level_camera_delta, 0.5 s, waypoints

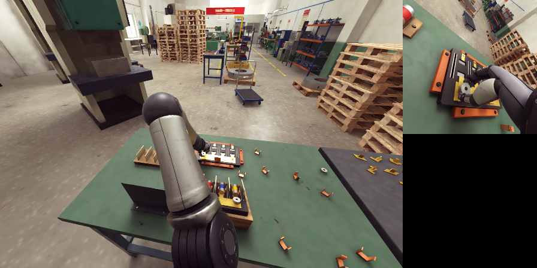R 12 564 539, 0 100 1, 63 -1 78, 22, tips 12 22 104, 20 55 105, 5 56 105, -8 36 46. Base. Head -80 38. Camera 1457, 0 62 79, 100 0 0

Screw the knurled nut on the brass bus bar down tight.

R499501500498623501485t503515496i499494498m500495498r500500500 B500500500
